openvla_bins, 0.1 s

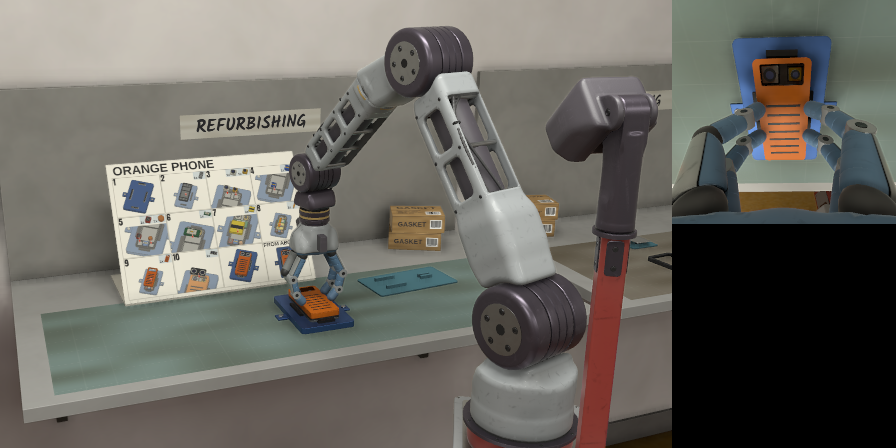R -45 138 1674, -2 95 30, 93 -10 37, 42, tips 18 -28 146, 18 30 146, -18 30 146, -18 -30 147. Base. Camera 661, 1 -96 -29

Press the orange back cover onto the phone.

128 130 129 128 128 128 55 128 128 128 128 128 128 128 128 128 128 128 128 128 128 128
